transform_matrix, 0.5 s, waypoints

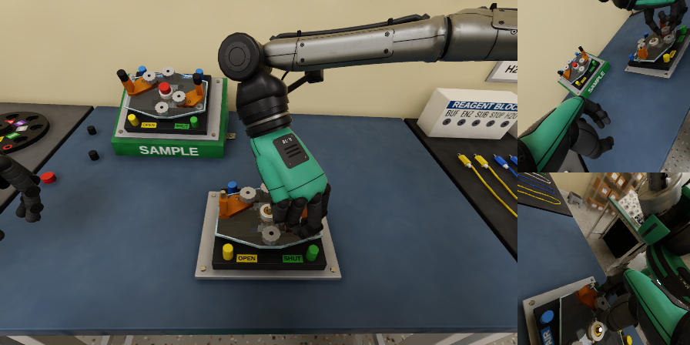R 380 -152 77, -3 -1 -100, -94 -35 3, 18, tips 11 31 124, 23 62 125, 6 64 125, -10 40 63, -21 39 56. L 429 205 109, 0 0 -100, -77 64 0, 21, tips 15 -28 125, 24 -65 126, 6 -64 126, -10 -40 66, -22 -39 60. Base. Head -16 32. Camera 176 -24 380, 69 -23 -69, -26 -96 6
right matrix: 0.350 -0.936 -0.028 0.380 -0.937 -0.350 -0.012 -0.152 0.001 0.030 -1.000 0.077; gripper: 0.018; thumb: 0.011 0.031 0.124; index: 0.023 0.062 0.125; middle: 0.006 0.064 0.125; ring: -0.010 0.040 0.063; little: -0.021 0.039 0.056
left matrix: -0.639 -0.770 -0.003 0.429 -0.770 0.639 0.002 0.205 0.001 0.004 -1.000 0.109; gripper: 0.021; thumb: 0.015 -0.028 0.125; index: 0.024 -0.065 0.126; middle: 0.006 -0.064 0.126; ring: -0.010 -0.040 0.066; little: -0.022 -0.039 0.060
base: 0.000 0.000 0.000
head: -0.273 0.558

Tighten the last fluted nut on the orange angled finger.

right matrix: -0.191 -0.981 -0.035 0.379 -0.982 0.191 0.003 -0.153 0.003 0.035 -0.999 0.077; gripper: 0.001; thumb: 0.020 0.063 0.111; index: 0.022 0.049 0.121; middle: 0.005 0.047 0.118; ring: -0.010 0.041 0.057; little: -0.021 0.040 0.053
left matrix: -0.639 -0.769 -0.004 0.428 -0.770 0.639 0.002 0.205 0.001 0.004 -1.000 0.109; little: -0.021 -0.039 0.060
head: -0.275 0.556
